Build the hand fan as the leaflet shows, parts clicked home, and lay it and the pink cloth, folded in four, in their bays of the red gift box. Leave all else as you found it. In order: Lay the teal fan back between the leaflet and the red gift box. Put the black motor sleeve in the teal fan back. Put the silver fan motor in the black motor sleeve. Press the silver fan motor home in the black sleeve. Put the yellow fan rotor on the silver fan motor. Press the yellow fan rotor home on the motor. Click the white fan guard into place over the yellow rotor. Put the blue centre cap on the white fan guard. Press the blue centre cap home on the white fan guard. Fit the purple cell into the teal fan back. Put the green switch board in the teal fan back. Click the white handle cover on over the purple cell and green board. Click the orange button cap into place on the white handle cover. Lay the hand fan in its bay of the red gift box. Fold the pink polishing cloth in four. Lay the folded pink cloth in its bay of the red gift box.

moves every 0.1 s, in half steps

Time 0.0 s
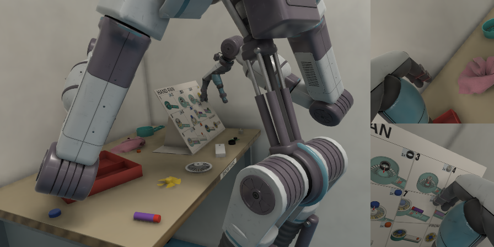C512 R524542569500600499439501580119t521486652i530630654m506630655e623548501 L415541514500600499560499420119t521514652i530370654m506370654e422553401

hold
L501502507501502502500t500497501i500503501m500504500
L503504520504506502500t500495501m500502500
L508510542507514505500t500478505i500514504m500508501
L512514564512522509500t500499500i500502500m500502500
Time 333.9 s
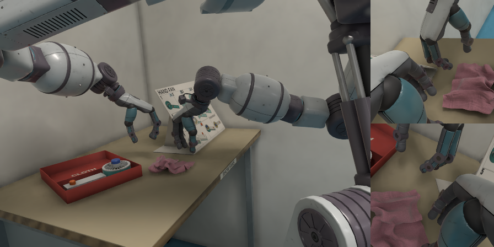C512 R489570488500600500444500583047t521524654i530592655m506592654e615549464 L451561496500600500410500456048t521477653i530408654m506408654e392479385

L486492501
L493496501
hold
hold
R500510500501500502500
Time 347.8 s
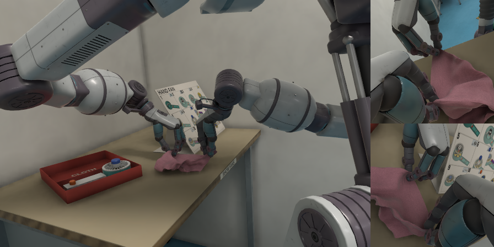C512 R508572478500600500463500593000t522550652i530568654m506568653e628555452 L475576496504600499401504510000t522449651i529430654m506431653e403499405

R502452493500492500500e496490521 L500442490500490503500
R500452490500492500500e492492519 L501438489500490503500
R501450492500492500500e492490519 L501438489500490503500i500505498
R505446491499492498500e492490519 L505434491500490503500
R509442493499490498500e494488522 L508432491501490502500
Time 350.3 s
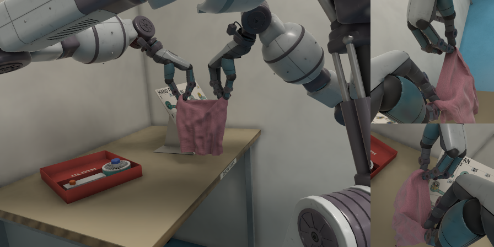C512 R523526474500600500439500579000t522550652i530568654m506568653e628543472 L488527493501600500401501483000t522448651i530430654m506431653e395480402

hold
hold
hold
hold
hold
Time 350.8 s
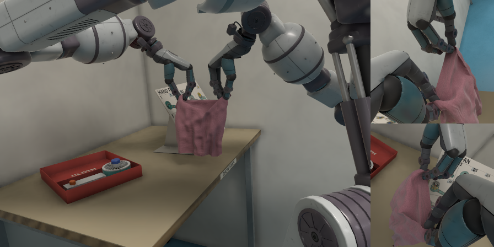C512 R523526474500600500439500579000t522550652i530568654m506568653e628543472 L488527493501600500401501483000t522448651i530430654m506431653e395480402

hold
hold
hold
hold
hold
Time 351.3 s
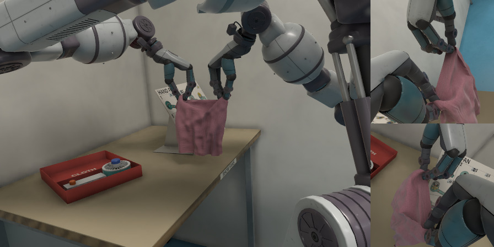C512 R523526474500600500439500579000t522550652i530568654m506568653e628543472 L488527493501600500401501483000t522448651i530430654m506431653e395480402

hold
hold
hold
hold
hold
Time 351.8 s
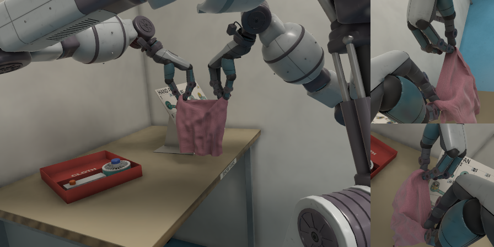C512 R523526474500600500439500579000t522550652i530568654m506568653e628543472 L488527493501600500401501483000t522448651i530430654m506431653e395480402

hold
hold
hold
hold
hold
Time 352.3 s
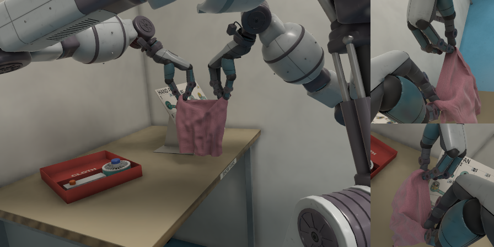C512 R523526474500600500439500579000t522550652i530568654m506568653e628543472 L488527493501600500401501483000t522448651i530430654m506431653e395480402

hold
hold
hold
hold
hold
hold
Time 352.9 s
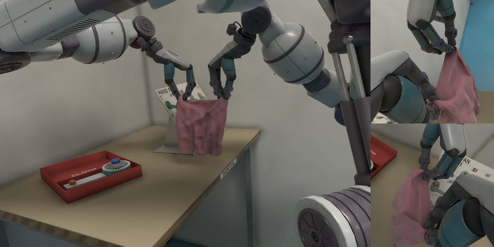C512 R523526474500600500439500579000t522550652i530568654m506568653e628543472 L488527493501600500401501483000t522448651i530430654m506431653e395480402

R504504499497498500500 L504504499498498501500
R509508495496498498500 L512508496
R518518494493496495500 L519518492
R521526491493494495500 L521526491
R519538492493490495500 L519540492
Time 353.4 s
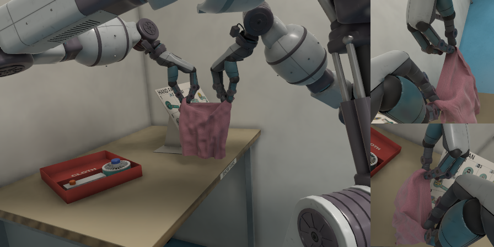C512 R526529473503600496437505577000t522550652i530568654m506568653e631543470 L491530491500600500402500483000t522448651i530430654m506431653e396482403

R513548490493488495500 L515548490
R505554486495486494500 L505554483
R493554478493486495500 L494554477
R482552468492486493500 L485552468
R476550460491488492500 L479550460
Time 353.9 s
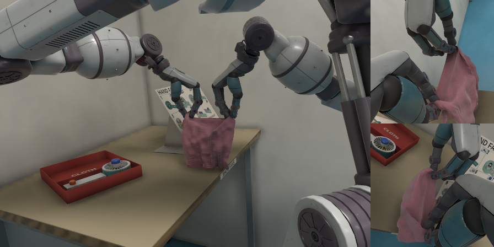C512 R527542468509599491429512569000t522550652i530568654m506568653e638546464 L492543486500600500402500482000t522448651i530430654m506431653e396485399

R473548455491488492500 L475546456
R473548453491490492500 L473546453
R472546451493494491500e472516487 L472544451
R473544453494498492500 L473544450
R473542453495500494500 L473542450
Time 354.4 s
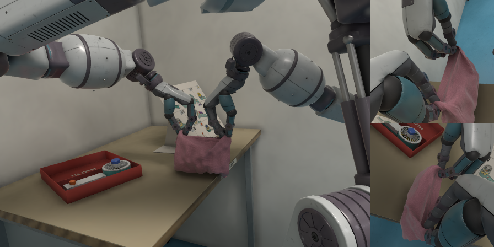C512 R520553456517597486425522563000t522550652i530568654m506568653e630550460 L486555474500600500402500483000t522449651i530430654m506432653e393481386

R475542451493500495500 L475542451
R475540451 L474540454
R475538456499500498500 L475538456
R479534460 L479534460
R482530464 L481530466
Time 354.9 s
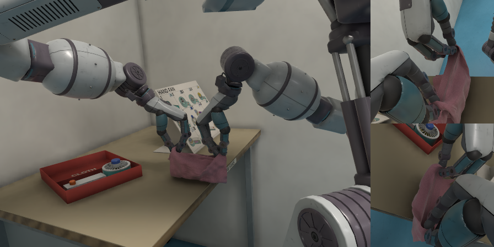C512 R514563446520597483426526562000t522550652i530568654m506568653e625555453 L480564463500600500402500483000t521449651i530430654m506432653e391476375

R486522473 L486522476
R492514483 L489516483
R497508492
L499502498
hold
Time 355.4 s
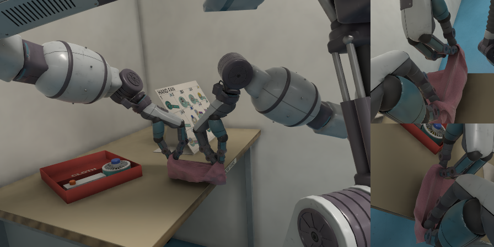C512 R512567441520597483426526562000t522550652i530568654m506568653e623556451 L478568459500600500402500483000t521449651i530430654m506432653e391474372

hold
hold
R502498503501504502500 L501498504500492500500
R503494508502510503500 L500496510500482500500
R507492515505518506500 L502494516500468500500
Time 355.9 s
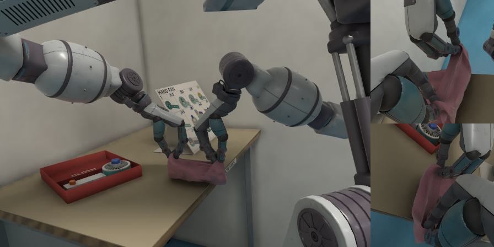C512 R512566442517597483429524566000t522550652i530568654m506568653e624557450 L478567460500600499403500475000t521449651i530430654m506432653e391474372

R509490521509524508500e514502492 L503492523501458502500
R510492525513530510500e515504490 L505492526501452502500
R507494525513532510500e512506486 L504494528502452499500
R505498519511526507500 L502498522502462499500
R503498513508518504500 L500498516502474499500
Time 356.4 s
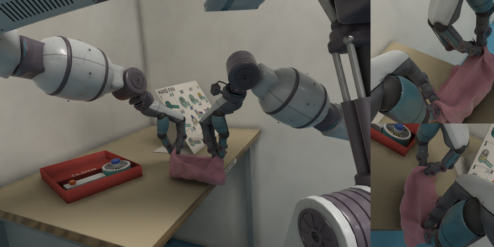C512 R513564448507599489445513583000t522550652i530568654m506568653e627558447 L479566466500600500419500441000t521449651i530430654m506432653e391472370

R501500507505510503500 L501500507501486502500
R500500503503504500500
hold
R500500500
hold
R501502504501500502500 L501502504500502500500
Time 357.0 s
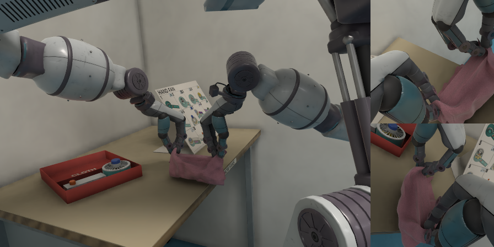C512 R513565448506599491448511584000t522550652i530568654m506568653e627558446 L479566467499600500422499438000t521449651i530430654m506432653e391473370

R501504512501502502500 L501504512502504499500
R503510523504506502500 L501510524502506499500e502514522
R503516536508510504500 L500516536499508498500
R503526543509514505500 L499524547499512498500
R503530546509514505500 L501528550500514500500
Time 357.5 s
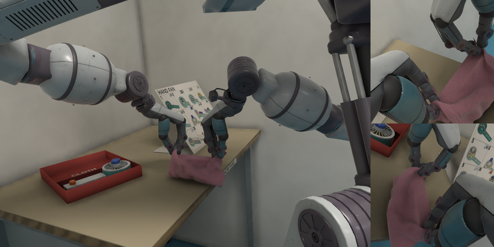C512 R514568455503600495453506588000t522550652i530567654m506568653e631558446 L479569473501600500418500443000t521449651i530430654m506432653e392478376

R503534543508514504500e524494499 L501532547500514500500
R504536540507512502500 L502534542501512502500
R506536533504510502500 L502534534501510502500
R503536523504508502500 L503536523500510500500
R500532513 L501532514500508500500
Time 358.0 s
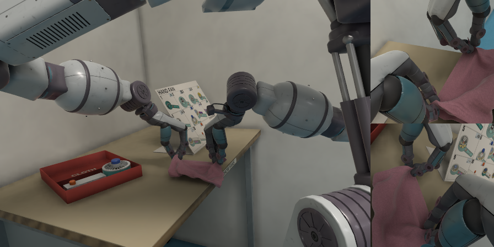C512 R514576464501600499461501592000t522550652i530567654m506568653e635557445 L479577482500600500413500451000t521449651i530430654m506432653e395488385

R496528501 L495528504501506502500
R495522494 L493522495
R497514492 L494514492
R498508494
L499502498
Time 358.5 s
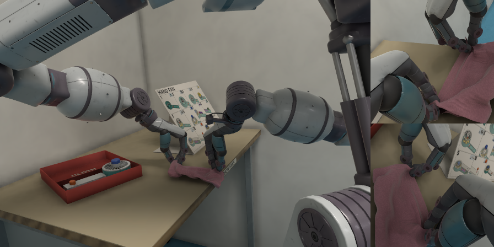C512 R513581464500600501462499593000t522550652i530567654m506568653e636558443 L478583482500600500411500455000t521449651i530430654m506432653e396490385

hold
hold
hold
Rt500504499i500496498m499500500 L500500500499502498500t501498499i500503499m500499501
Rt500495501i500504500m500506501 Lt500506501i500496500m500493501
Rt499486501i500513500m500513501 L500500500500500500500t500516502i500488501m500486502
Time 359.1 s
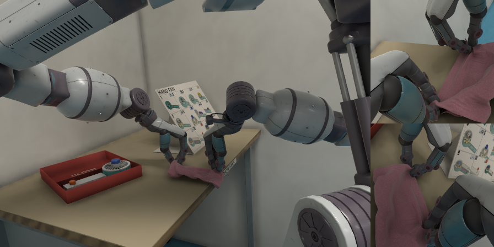C512 R513582464500600501462499593000t522549652i530568654m506570654e636558443 L478583482501600500411500455000t521450651i530430654m506430653e396490386

Rt499482502i500516501m500515501 Lt500519502i500486501m500486501
Rt500487501m500510500 Lt500513501
Lt500506500
hold
hold
